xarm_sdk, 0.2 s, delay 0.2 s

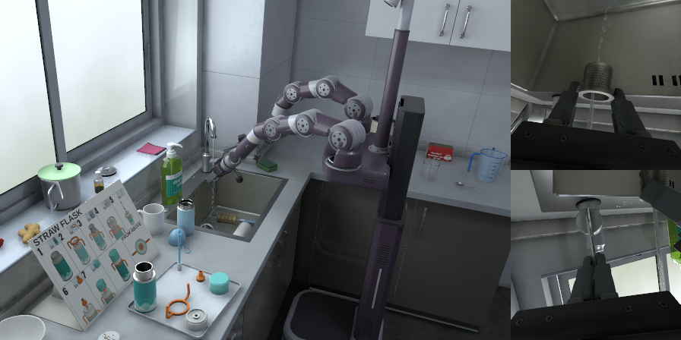R 665 -202 117, 85 40 -34, -43 90 -1, 7. L 672 -66 22, 61 -25 -75, 38 92 0, 48. Base. Camera -54 1764 995, 25 -87 -42, -95 -30 6
right.set_servo_cartesian([665.2, -201.8, 116.8, -179.1, 70.4, -153.9])
right.set_gripper_position(60)
left.set_servo_cartesian([671.8, -65.7, 21.5, -180.0, 41.2, 157.5])
left.set_gripper_position(435)
base.move(0.0, 0.0, 0.0)

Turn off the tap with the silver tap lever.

right.set_servo_cartesian([677.9, -192.8, 120.3, -180.3, 57.4, -154.3])
right.set_gripper_position(0)
left.set_servo_cartesian([671.0, -65.8, 22.2, -179.9, 41.3, 157.4])
left.set_gripper_position(345)
base.move(-0.1, 0.0, 0.0)
